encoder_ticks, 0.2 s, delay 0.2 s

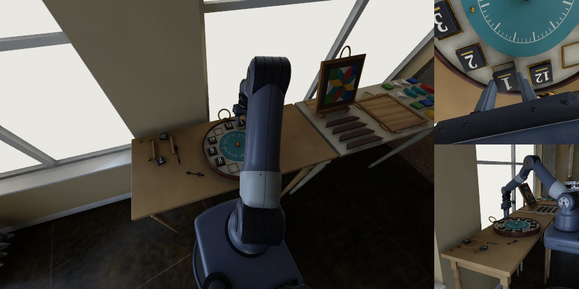R joints 21 56 67 1 57 -21, 575 -196 70, 1 1 -100, 1 100 1, 39. Torso joints 516. Base. Camera 10 131 734, 56 -18 -81, -30 -95 0
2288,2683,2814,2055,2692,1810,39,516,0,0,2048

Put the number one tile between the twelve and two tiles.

2289,2693,2816,2055,2679,1809,0,516,0,0,2048
